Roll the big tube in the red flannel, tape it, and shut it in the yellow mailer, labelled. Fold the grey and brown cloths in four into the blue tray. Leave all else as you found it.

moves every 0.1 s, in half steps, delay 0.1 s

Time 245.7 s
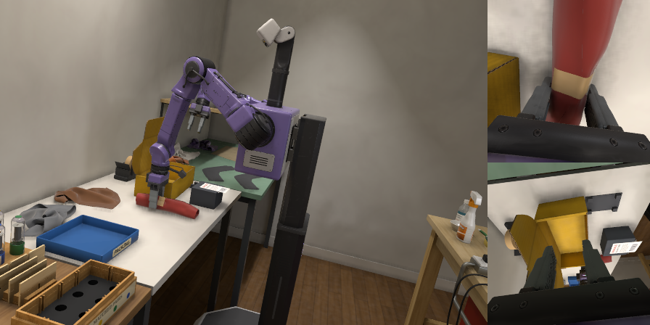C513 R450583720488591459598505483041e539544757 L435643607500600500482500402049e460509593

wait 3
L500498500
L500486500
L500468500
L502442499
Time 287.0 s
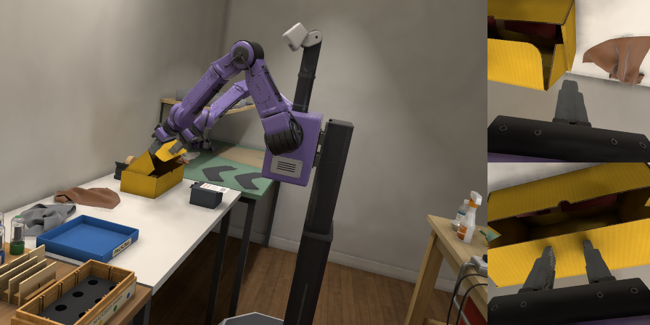C513 R435602672440579513477499403043e516513717 L420593624449579535458512410000e503490581

Le500498494
Le485498469
hold
Le485500469
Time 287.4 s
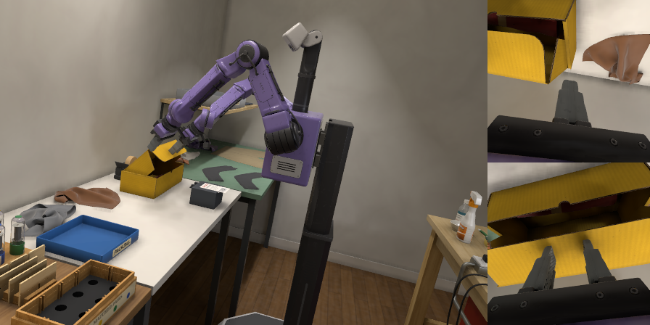C513 R435602672440579513477499403042e516513717 L420592624450580534458512410000e503490581

hold
L496498507501498496500e491502490
L489492520501496483500
L481488535500494471500
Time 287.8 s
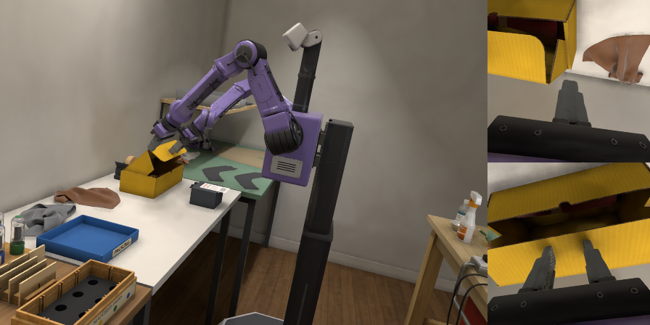C513 R435602672440579513477499403043e516513717 L420592624451580534459513410000e501490577

L477488549501494462500
L475490557500496458500
L476492561502496458500e465550552
L476492561502496458500e452556535
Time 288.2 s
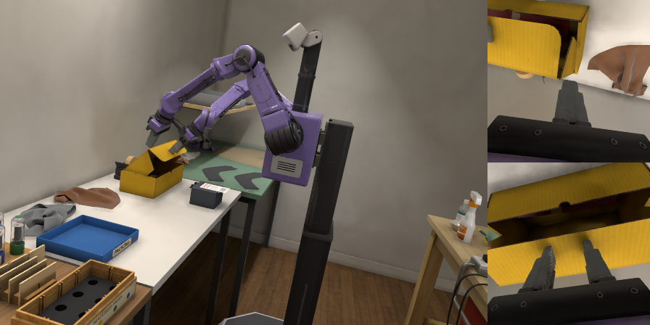C513 R435602672440579513477499403043e516513717 L416590631466588533465521409000e501494586

L476492559502494458500e443562525
L478496559502494458500e441572528
L483504555502496464500e450572529
L489506541e466554525
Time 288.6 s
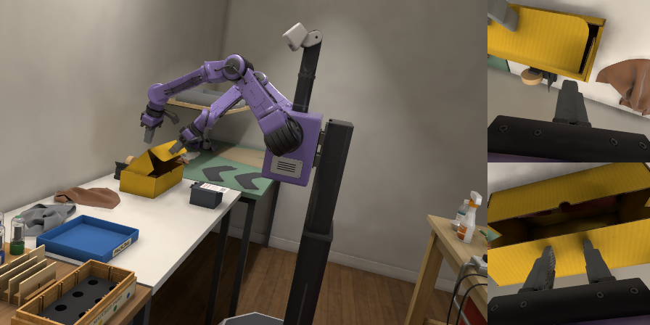C513 R435602672440579513477499403043e516513717 L413589641485593533473528408000e493503592

hold
L498502509
hold
hold
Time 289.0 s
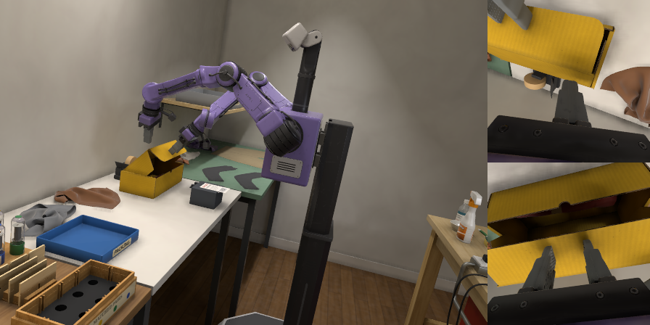C513 R435602672440579513477499403043e516513717 L412589644492594533476531408000e489510595

hold
L498502507505502496500
L496506514508502491500e485518498
L492512523515502487500e475532499
L490516530520502484500e467544501
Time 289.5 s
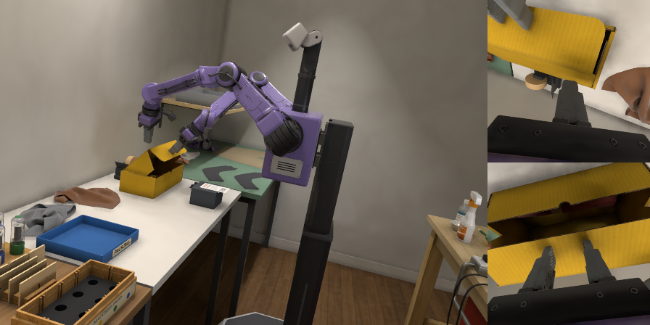C513 R435602672440579513477499403043e516513717 L412590645493593535475533409000e488510595

L487518535525502480500e462554499
L486518537527502479500e458560494
L486518537527502479500e458566492
L488518537527504479500e462572492
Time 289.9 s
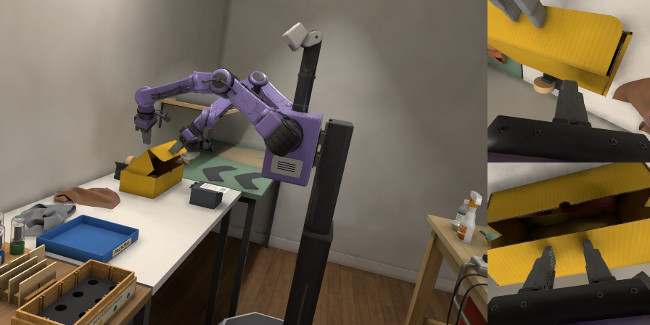C513 R435602672440579513477499403043e516513717 L410592651504588547479547414000e481520594

L498520528522502483500e473552493
L508522519515502487500
L515522508508500493500
L517520501
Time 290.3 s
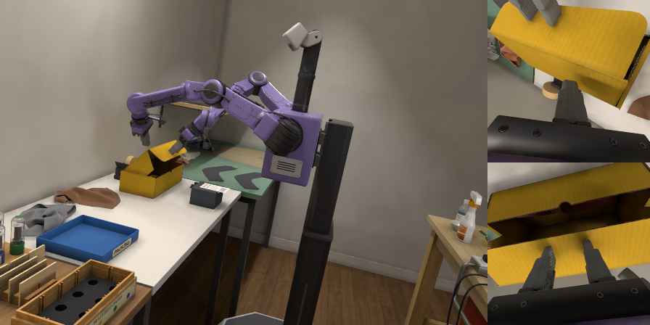C513 R435602672440579513477499403043e516513717 L409595655512582556482557420000e478527594

L514516498502500499500
L512510499
L508506500
L504504499
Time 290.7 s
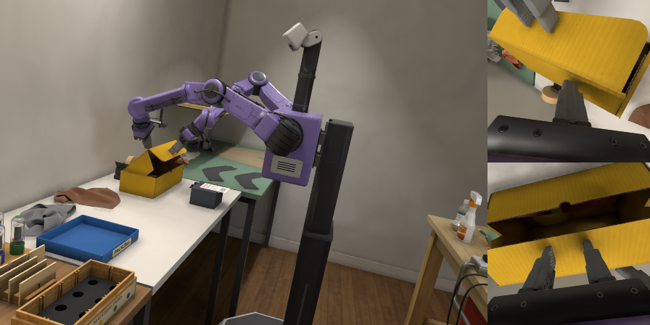C513 R435602672440579513477499403043e516513717 L412598655513581558483559421000e478525594

R496506501501498502500 L504504499
R494510502502496501500
R492514502 L504504499
R492518502 L504504501
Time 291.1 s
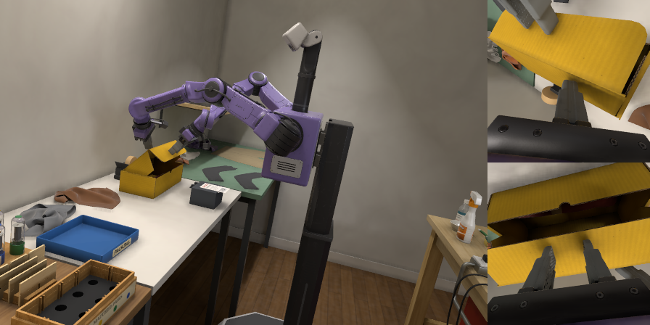C513 R435602672440579513478499402042e516514717 L412598655513581558483559421000e479525594

R494518500 L504504501
R494520500 L504504499
R494518500 L504504499
R494520500 L504506499
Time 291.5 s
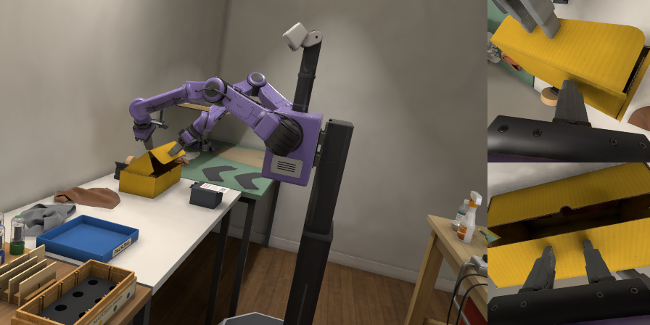C513 R434605672440579513479500402042e515515716 L413599655513581557483559421000e479524594

R492520502 L504506499
R492518502 L506506498
R492518502 L506506498
R494518502 L506506498
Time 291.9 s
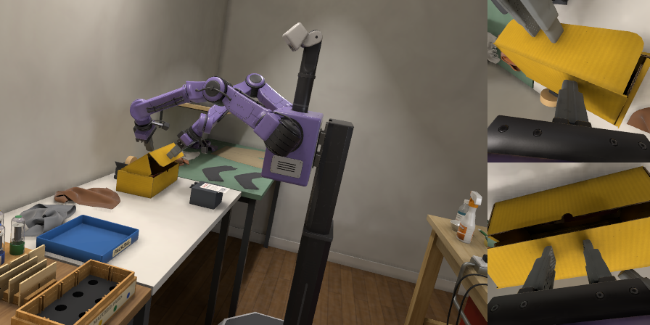C513 R433607672440579513479500402042e514516716 L414599654513581558483559421000e479524594

R494516502 L506506498
R494516502 L506506498
R494516502 L504508499
R494516502 L504508499
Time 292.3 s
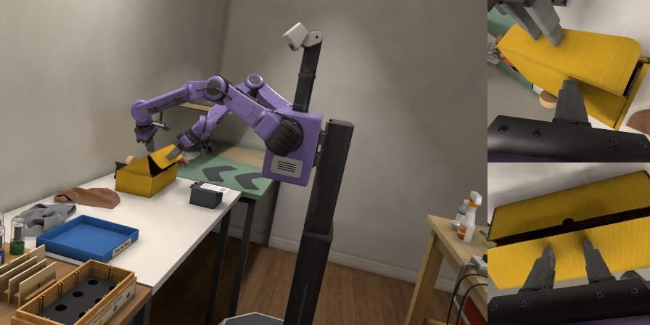C513 R433609672440579513479500402043e513518716 L415600654513581558483559421000e480523594

R494516502 L504508499
R494514502 L504508499
R494512502 L504506499
R494510502 L504506499
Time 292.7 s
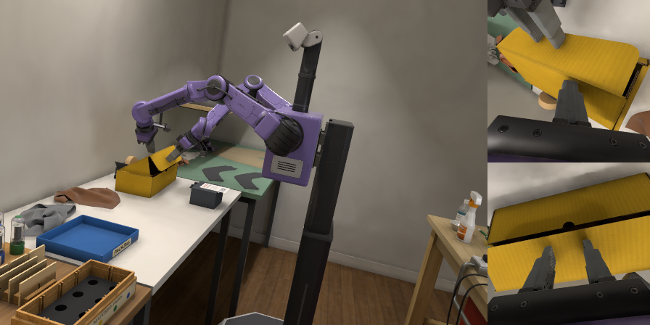C513 R433611672440579513479500402043e512519715 L416601654513581558483559421000e480523594

hold
hold
hold
hold
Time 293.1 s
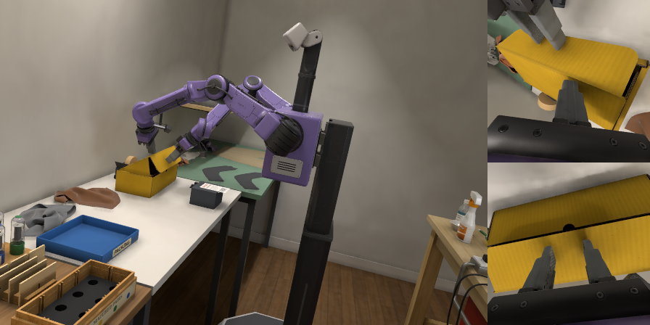C513 R433612672440579513480500402042e512519715 L416602654513581558483559421000e480522594

R496502501500496500500 L494502502500496500500
R498500501500494500500 L490504503501490502500
R500500500500492500500 L483508505501488504500
R501500502 L479512506502488508500
R501498502 L473516506501490510500
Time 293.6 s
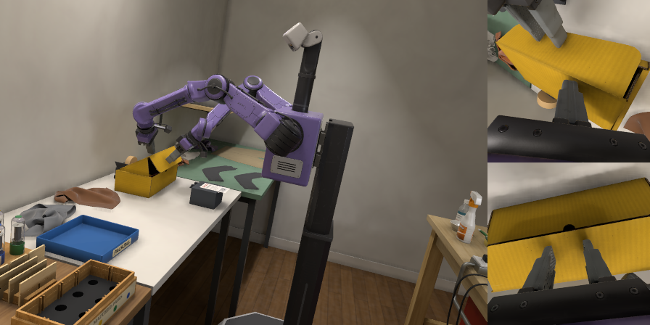C513 R433612672439579511482500402043e512519716 L415602654510581558485559421000e480522594

R501498502 L468520505501490512500
R501498502 L464522504501490512500
R501498502 L464522506501490512500
L462522507502490514500
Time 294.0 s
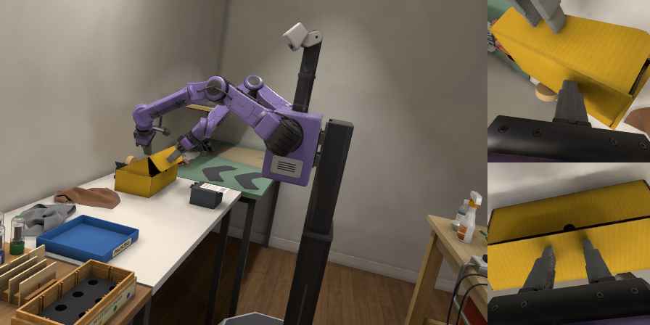C513 R434612672439579510483500401042e513519717 L411604655503581559486559420000e480524595

L462522507502490514500
L464524506502490514500
L464522506503492512500e490522495
L467520508503492512500e491518492
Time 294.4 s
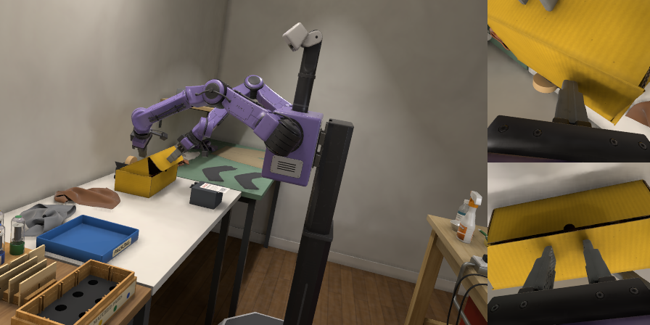C513 R434611672439579510483500401042e513518717 L406608656494580560486559420000e479527595

L471518507503492510500
L476514505501494510500
L482510503
L490506501499496504500
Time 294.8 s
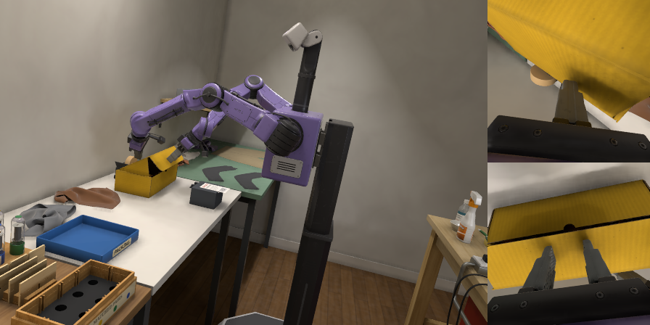C513 R434611672439579510483500401042e513518717 L401611657487578561486559421000e477530595

L496504501501498502500
hold
L502502501
R499504502 L504502501
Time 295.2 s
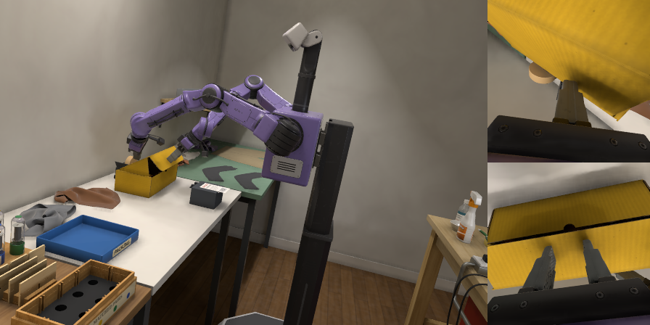C513 R434611672439579510483500401042e513518717 L400611657485578560486559420000e477530595

L508502500
L510502499
L510502499
R498502501 L510502497
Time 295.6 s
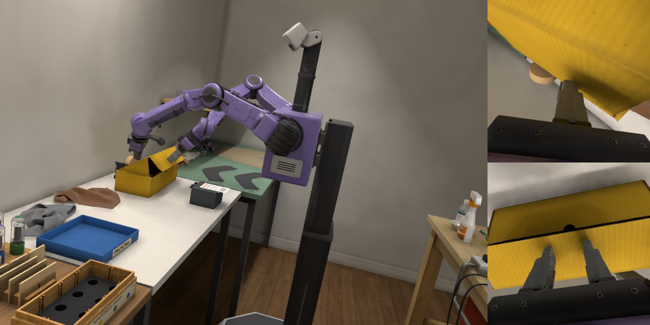C513 R434611672439579510483500401042e513518717 L401611657484578561486559421000e478529595

L508502498
L508502498
L508500498
L510500499
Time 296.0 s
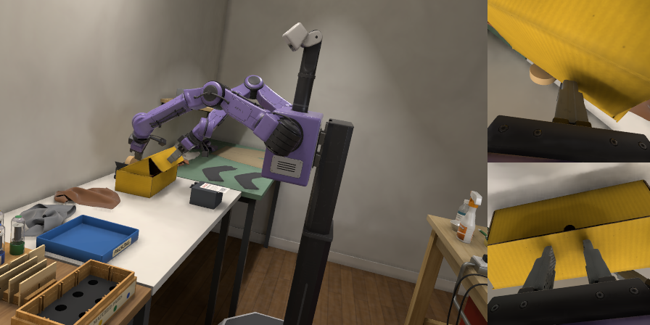C513 R435612672439579510483500401043e513518717 L402611657484578561486559421000e478528595

L510500499
L510500499
L510502499
L512502499
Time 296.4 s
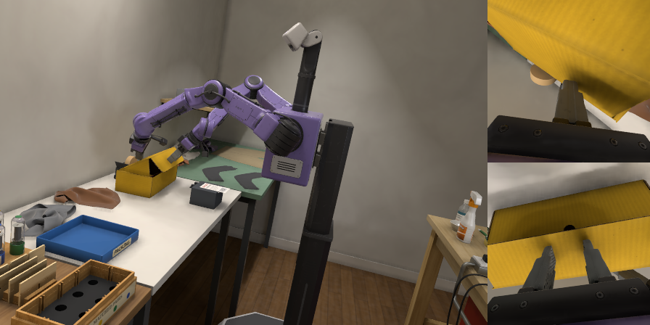C513 R435612672439579510483500401043e513518717 L403611656484578561486559421000e479526595

L510502499
R496502501 L512502497
R496504501 L512502497
Re497508503
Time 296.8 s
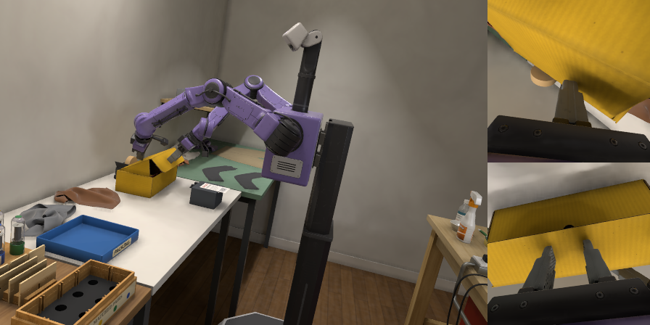C513 R435612672439579510484500401042e513518717 L404611656484578561486559421000e479525595

L510502499
hold
R494502502 L508504500
hold
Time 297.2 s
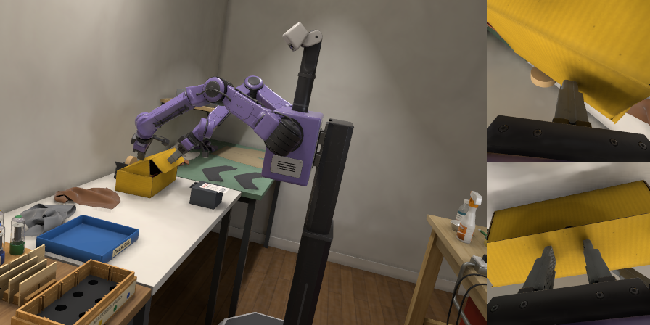C513 R435612672439579510484500401043e513519717 L405611656484578561486559421000e480524595

hold
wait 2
R496500501 L502502499
L500502500
L498502501
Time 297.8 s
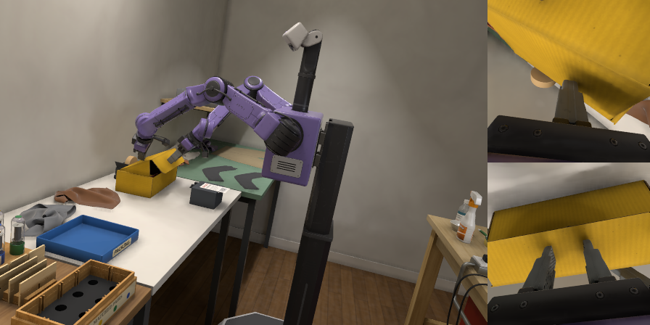C513 R435612672439579510484500401043e513519717 L405611656484578561486559421000e480524595

L494502502
R492498502 L492504502
R490498501 L490504503
R488498501 L488504503
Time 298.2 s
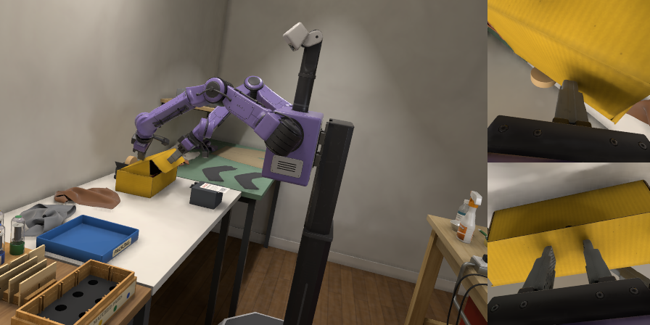C513 R435612672439579510484500401043e513519717 L405611656485578561486559421000e479524595

R488498501 L488504501
R487498504 L486504502
R487496504 L486504502
R487496504 L486504502
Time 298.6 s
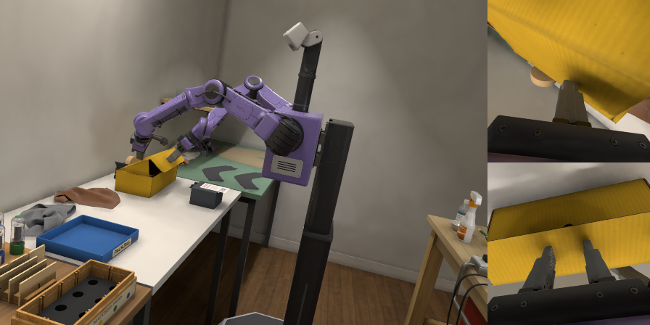C513 R434611672439579510483500401042e513519717 L404611656485578561486559421000e479526595

R485498505 L486506502
R485498505 L487506504
R485498505 L487506504
R485498505 L485506505
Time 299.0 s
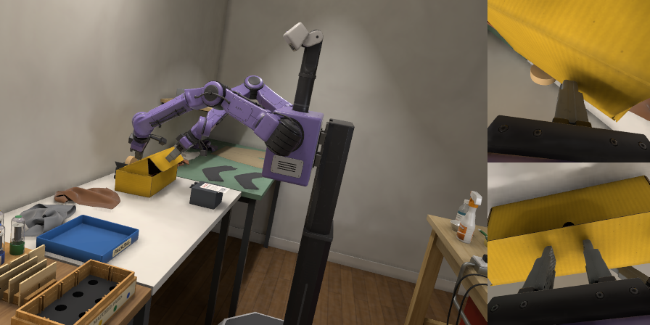C513 R433611672439579510483500401042e512519717 L402611656485578561486559421000e478528595

R483498505 L485508505
R483498505 L487508504
R483498505 L487508504
R483498505 L488508503
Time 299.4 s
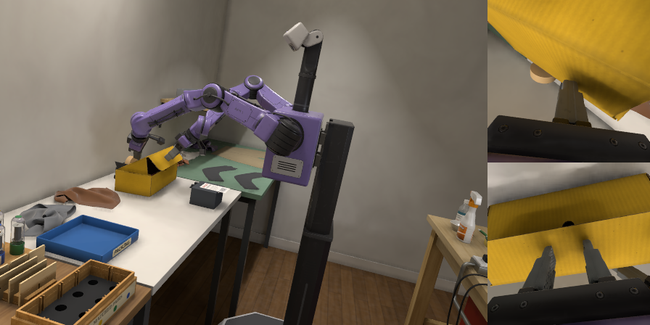C513 R431610672439579510483500401042e512519716 L400611657485578561486559421000e477530595

R483498505 L490508503
R483500505 L492506502
R483502505
hold
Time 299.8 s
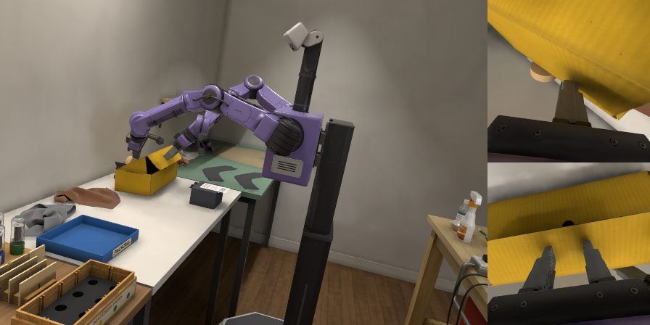C513 R430609672439579510483500401042e512519716 L399611657485578561486559421000e477531595

R485504506
R485504506
R485506506
R485506506
